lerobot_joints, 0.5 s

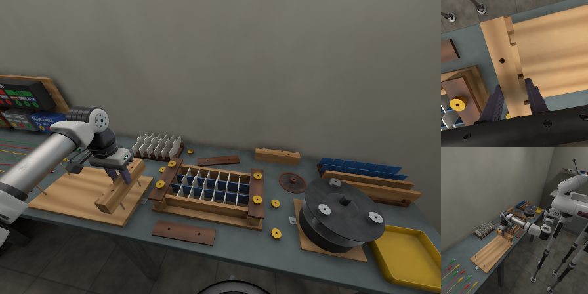R joints -102 100 82 98 79 97 3, 551 408 978, -1 0 -100, 0 100 0, 35. Torso joints 606. Base. Camera 254 16 1409, 77 15 -63, 19 -98 0
{"j1.pos": -102.5, "j2.pos": 99.8, "j3.pos": 81.7, "j4.pos": 98.0, "j5.pos": 79.1, "j6.pos": 97.1, "j7.pos": 3.0, "grip.pos": 32, "t1.pos": 605.8, "forward.pos": 0.0, "left.pos": 0.0, "turn_left.pos": 0.0}

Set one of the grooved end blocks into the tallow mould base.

{"j1.pos": -102.8, "j2.pos": 97.9, "j3.pos": 84.0, "j4.pos": 99.3, "j5.pos": 81.4, "j6.pos": 95.0, "j7.pos": 2.5, "grip.pos": 0, "t1.pos": 605.8, "forward.pos": -0.1, "left.pos": -0.2, "turn_left.pos": 0.0}
